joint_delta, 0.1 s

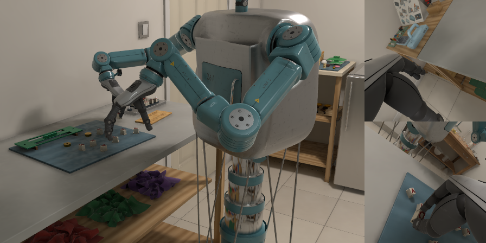R joints -26 65 29 96 106 -94 -102, 266 -470 928, 2 3 -100, -9 100 2, 6, tips 15 31 124, 16 60 125, 7 44 65. L joints 58 15 -53 116 24 -112 61, 470 56 1046, 0 0 -100, -100 0 0, 96, tips 15 12 123, 21 -106 124, 4 -106 125. Torso joints 356. Base. Camera 915 1009 1406, -51 -80 -31, -84 54 0

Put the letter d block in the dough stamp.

R395386684516468504576494t501512496i502488496m500500498 B500500500
